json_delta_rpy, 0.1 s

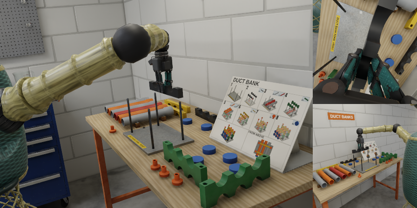R 724 -410 234, -1 0 -100, 93 -38 -1, 24. Base. Camera -337 -1294 526, 72 64 -25, 64 -76 -10

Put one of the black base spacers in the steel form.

{"arm": {"grip": 0.14}}
